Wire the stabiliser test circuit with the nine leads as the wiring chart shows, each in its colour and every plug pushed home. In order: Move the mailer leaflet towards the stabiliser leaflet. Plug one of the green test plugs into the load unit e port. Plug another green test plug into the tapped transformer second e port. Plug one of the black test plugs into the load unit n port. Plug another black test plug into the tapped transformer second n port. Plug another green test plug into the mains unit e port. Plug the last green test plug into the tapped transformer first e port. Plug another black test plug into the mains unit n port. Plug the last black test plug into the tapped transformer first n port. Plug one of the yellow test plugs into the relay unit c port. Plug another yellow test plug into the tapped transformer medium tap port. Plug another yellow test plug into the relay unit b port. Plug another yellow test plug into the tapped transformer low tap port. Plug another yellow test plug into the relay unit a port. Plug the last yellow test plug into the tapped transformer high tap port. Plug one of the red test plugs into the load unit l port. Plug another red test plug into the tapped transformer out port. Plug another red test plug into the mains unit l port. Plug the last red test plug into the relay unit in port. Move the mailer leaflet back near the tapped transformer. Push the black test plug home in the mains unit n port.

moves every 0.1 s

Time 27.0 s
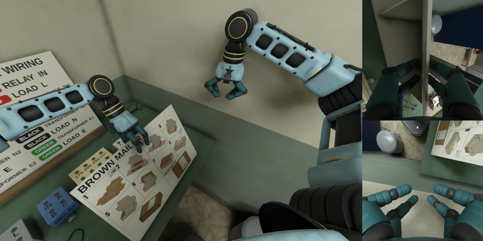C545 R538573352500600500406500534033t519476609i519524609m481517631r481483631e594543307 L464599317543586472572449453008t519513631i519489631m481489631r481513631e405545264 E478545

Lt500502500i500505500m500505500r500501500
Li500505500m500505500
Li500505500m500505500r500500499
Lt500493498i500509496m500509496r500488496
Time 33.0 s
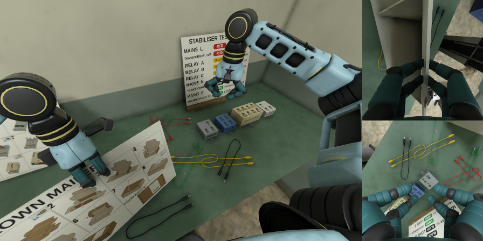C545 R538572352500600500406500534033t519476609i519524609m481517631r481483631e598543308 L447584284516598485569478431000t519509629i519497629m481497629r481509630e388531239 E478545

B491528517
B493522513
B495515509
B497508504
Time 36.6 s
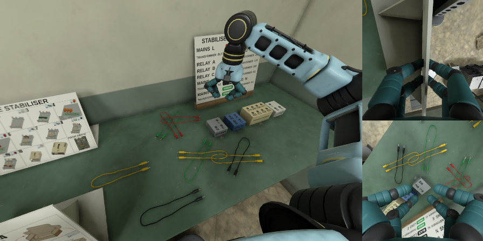C545 R538574352500600500406500534033t519476609i519524609m481517631r481483631e595544308 L388590244509598480537478410000t519509629i519497629m481497629r481509630e381552180 E478545

L496515506498501500500
L495510512495500498500
L493508519492500497500
L492508524489500496500e487504543
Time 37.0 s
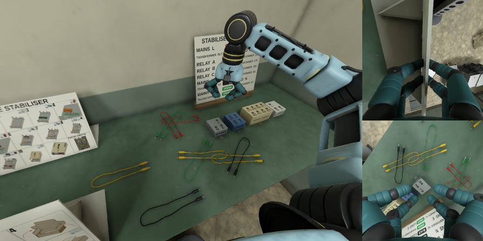C545 R538574352500600500406500534033t519476609i519524609m481517631r481483631e595544308 L386594248511596474536472411000t519510629i519497629m481497629r481509630e379552185 E478545

L491510528488500495500e488505548
Re498502501 L490511529487500495500e491500550
L490511528487500495500e495493549
L490511525488500496500e497490546
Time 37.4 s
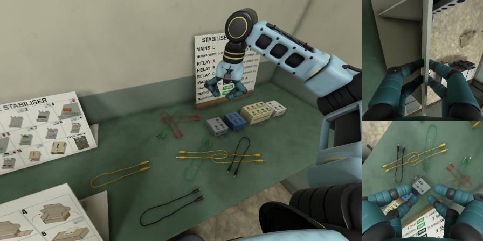C545 R538572352500600500406500534033t519476609i519524609m481517631r481483631e595543307 L382597257517590461534457416000t519509629i519497629m481497629r481509630e376551200 E478545

L491510521490500497500e499492540
L493508516493500498500e501492530
L496506510496500499500
hold
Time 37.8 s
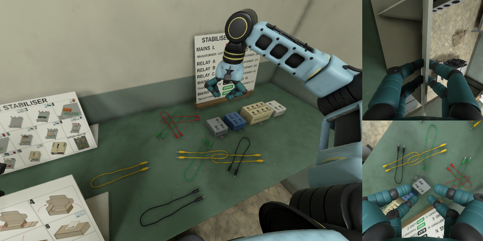C545 R538573352500600500406500534033t519476609i519524609m481517631r481483631e595543307 L380599262519586453533450420000t519509629i519497629m481497629r481509630e376549211 E478545

hold
hold
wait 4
L502499499
hold
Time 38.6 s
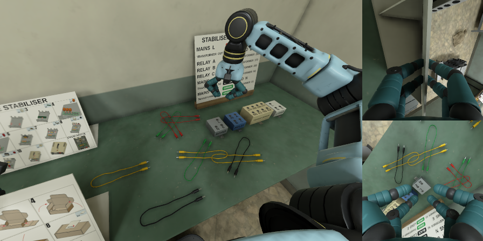C545 R538573352500600500406500534033t519476609i519524609m481517631r481483631e595543307 L380600262519586453533449420000t519510629i519497629m481497629r481509630e376548212 E478545

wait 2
Lt500482491i500529478m500529478r500466475
Lt500494497i500511494m500511494r500487494
Lt500501500i500499500m500499500r500501500
L501498500t500503500i500497500m500497500r500503500
L500493503t500505500i500495500m500495500r500505500
L498486507t500519500i500476500m500477500r500518500e502488510
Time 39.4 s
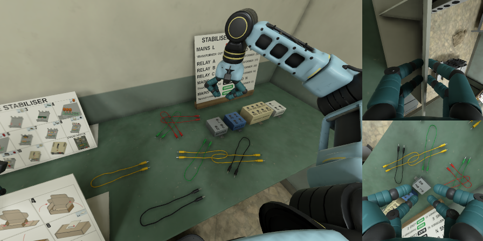C545 R538573352500600500406500534033t519476609i519524609m481517631r481483631e595543307 L380599263519586453533449420005t519514630i519493630m481493630r481513630e376548212 E478545

L496475513t500524501i500470500m500470500r500523500e504477518
L493465518t500517501i500475501m500476501r500519501e508464522
L492457522500500500500i500487501e512458527
L491456522r500504500e516455528
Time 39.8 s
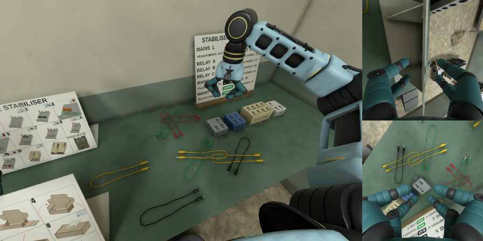C545 R538573352500600500406500534033t519476609i519524609m481517631r481483631e594543307 L378588269520586453532449420051t519534631i519467631m481467631r481533631e378540218 E478545

L493466516
L496480508
hold
hold
